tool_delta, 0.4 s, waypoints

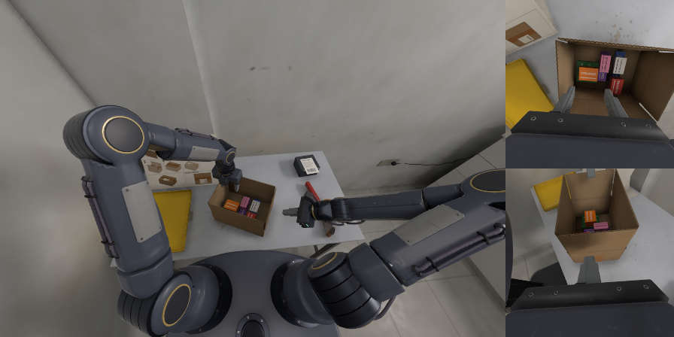R 140 675 288, -70 67 24, 33 0 94, 0. L -102 636 392, 0 100 1, 94 1 -33, 56. Base. Camera 867, 0 79 61, 100 0 0

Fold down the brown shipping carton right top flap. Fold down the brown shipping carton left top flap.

R501500501500500500500 L478456502499499500554 B500500500
